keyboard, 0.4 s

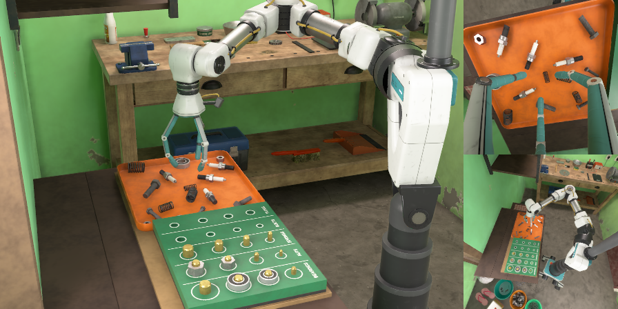R -116 732 1560, 0 100 -1, -38 0 -92, 71, tips 0 -42 200, 36 21 199, -36 21 200. Base. Camera 825, 0 41 91, 100 1 0

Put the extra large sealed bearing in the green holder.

> a22 f24 w82 e7
